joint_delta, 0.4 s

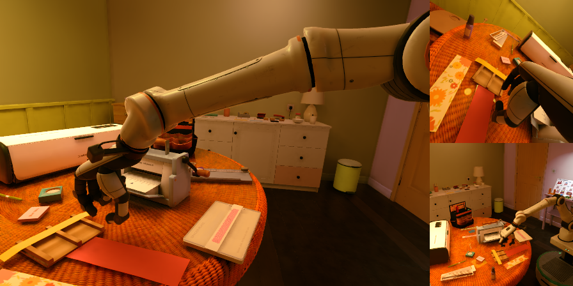R joints 11 28 81 -13 39 -5, 785 -130 57, 0 0 -100, 97 -25 0, 21, tips 24 37 155, 24 97 157, 9 62 105, -14 57 94, -30 56 84. Torso joints 285. Base. Camera 461 266 363, 16 -96 -24, -98 -18 5

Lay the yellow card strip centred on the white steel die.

R471661257456594509501t500500500i500500500m500500501r500500500l500500500 B500500500
